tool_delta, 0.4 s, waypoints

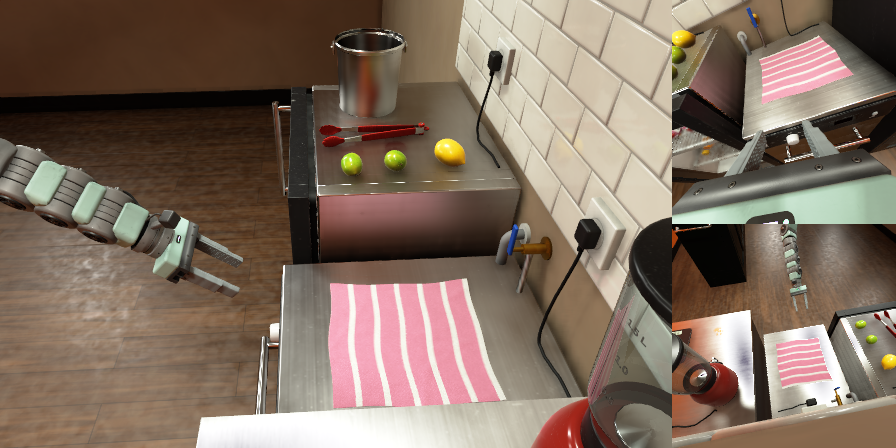R -203 681 716, 74 66 11, 3 12 -99, 62. Base. Camera 1517, -1 61 79, 100 1 0

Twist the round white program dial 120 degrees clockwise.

R425513567 B500500500
